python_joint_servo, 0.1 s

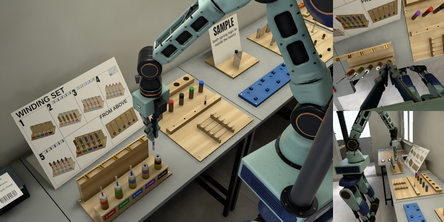R joints -21 28 24 113 -18 42 46, 365 290 198, 1 -1 -100, 18 -98 1, 6. Torso joints 428. Base. Camera -303 677 1049, 60 -39 -70, -54 -84 1
arm.servo_j([-0.369, 0.494, 0.427, 1.979, -0.317, 0.731, 0.808])
arm.gripper.move(0.006)
torso.move(0.428)
base.move(0.000, 0.000, 0.000)

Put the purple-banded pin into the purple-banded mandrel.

arm.servo_j([-0.464, 0.506, 0.434, 1.945, -0.312, 0.755, 0.897])
arm.gripper.move(0.000)
